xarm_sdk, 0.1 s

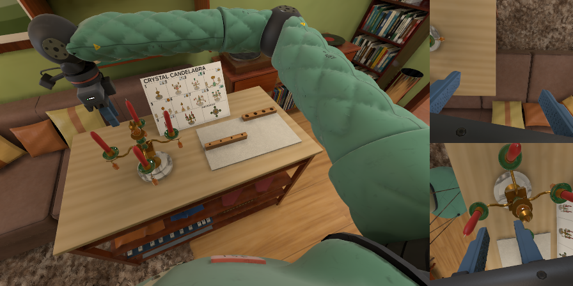R 562 178 368, 1 -3 -100, 97 23 0, 36. L 538 596 558, 0 0 -100, 0 100 0, 110. Base. Head -9 50. Camera 137 -63 707, 63 -8 -78, -16 -99 -3
right.set_servo_cartesian([561.9, 178.3, 368.3, 179.8, 1.8, 103.6])
right.set_gripper_position(276)
left.set_servo_cartesian([538.2, 596.3, 557.6, 179.9, -0.1, -179.9])
left.set_gripper_position(850)
base.move(0.0, 0.0, 0.0)
head.move(-9.3, 50.1)

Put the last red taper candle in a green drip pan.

right.set_servo_cartesian([549.9, 124.7, 378.3, 180.2, 1.6, 103.6])
left.set_servo_cartesian([536.8, 599.6, 557.5, 180.0, -0.1, -179.7])
